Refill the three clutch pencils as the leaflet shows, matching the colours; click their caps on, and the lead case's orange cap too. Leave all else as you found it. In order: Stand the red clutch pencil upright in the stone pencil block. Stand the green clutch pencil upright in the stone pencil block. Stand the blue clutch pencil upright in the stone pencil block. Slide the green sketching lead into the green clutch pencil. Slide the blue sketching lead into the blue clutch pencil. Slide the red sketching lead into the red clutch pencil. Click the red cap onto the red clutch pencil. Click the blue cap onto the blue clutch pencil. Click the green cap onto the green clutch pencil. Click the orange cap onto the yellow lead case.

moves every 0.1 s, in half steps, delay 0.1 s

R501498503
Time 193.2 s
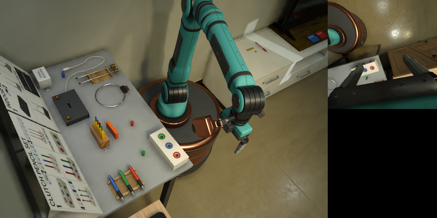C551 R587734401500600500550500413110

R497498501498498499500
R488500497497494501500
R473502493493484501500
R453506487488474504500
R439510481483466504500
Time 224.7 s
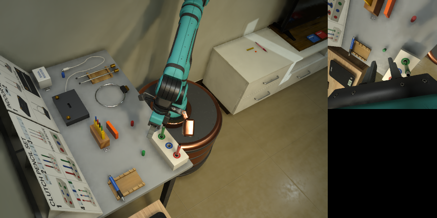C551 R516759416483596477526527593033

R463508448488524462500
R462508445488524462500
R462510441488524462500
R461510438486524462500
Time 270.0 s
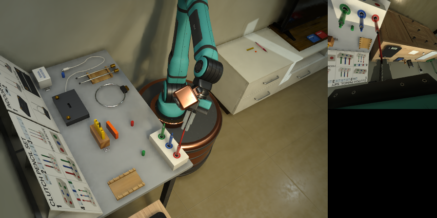C551 R546730406474574438592500461004

R503480503
R502486501
hold
hold
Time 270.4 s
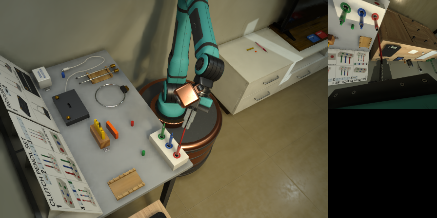C551 R546727406474574438592500461004

R501498503
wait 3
R501498503503500499500
R503498503508500497500
R503498503510500496500
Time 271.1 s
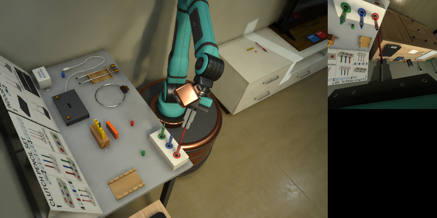C551 R546727406474575439592500461004

R504498502510500496500
hold
R501498503504500500500
R501498503
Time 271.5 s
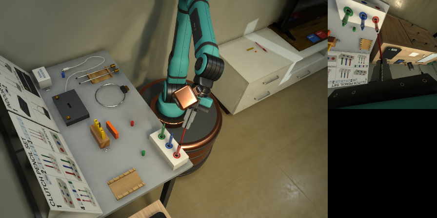C551 R546727406476578443592500461004

hold
hold
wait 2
R499504502498500499500
R499512502499500497500
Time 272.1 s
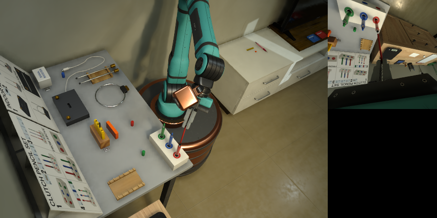C551 R546727406475579443592501461004

R499518502
R499518502
R501516503
R501512503
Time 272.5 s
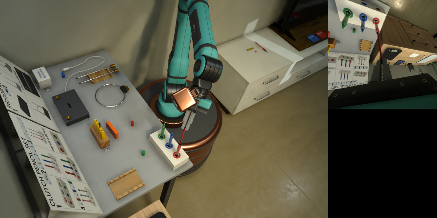C551 R546729406476579443592500461004

hold
R502502501
hold
hold
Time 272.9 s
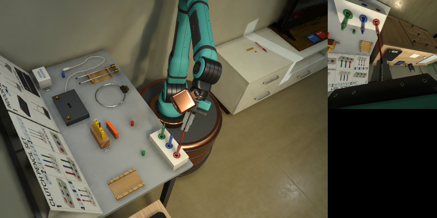C551 R546731406476579443592500461004

R501510503
R501522503
R501540503
R502554501
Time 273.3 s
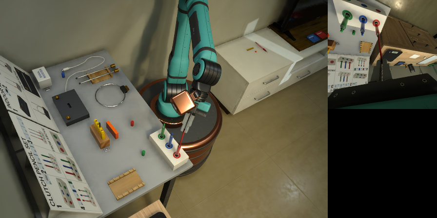C551 R546734406476579443592500461004

R502568501
R502576501
R501576503
R501570503
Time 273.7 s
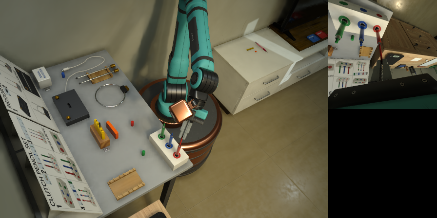C551 R546746405476579443592500461004

R501554503
R501540503
R501522503
hold
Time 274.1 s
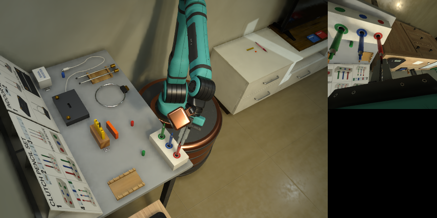C551 R546755406476579443592500461004

hold
hold
R501498503500500500510
hold
hold
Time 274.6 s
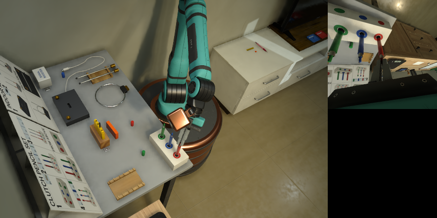C551 R546756406476579443592500461012

hold
hold
hold
R499482502
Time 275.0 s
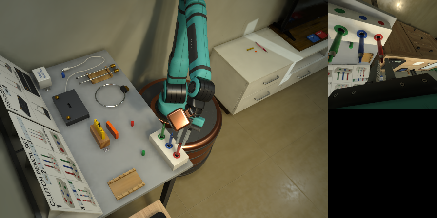C551 R546756406476579443592500461014

R491468501500502500520
R458458496500506500500
R424460494503510499500
R392472505504514500500
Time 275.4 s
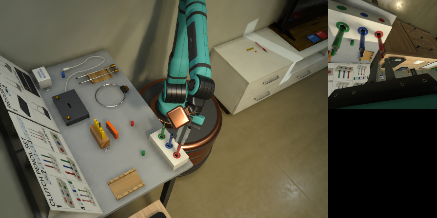C551 R544752405476579443592500460014

R376482522505514498500
R372496546504516500500
R377506566503516499500
R392516587504516500500
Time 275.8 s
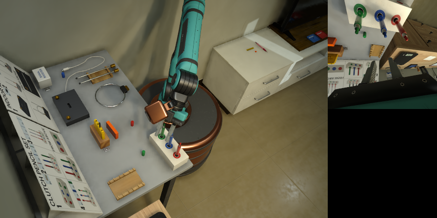C551 R524749408473581448588499453034

R406524601504514500500
R421536610504514500500
R435550614504514500500
R448564613504512500500
